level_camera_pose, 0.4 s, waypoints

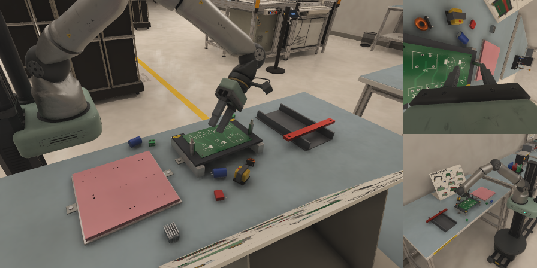R 53 354 561, -44 70 -56, -43 -71 -56, 49. Base. Camera 460, 1 56 83, 100 -2 0
R513588390456570444457429444049 B500500500

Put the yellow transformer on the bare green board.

R518590382454586480421450466049
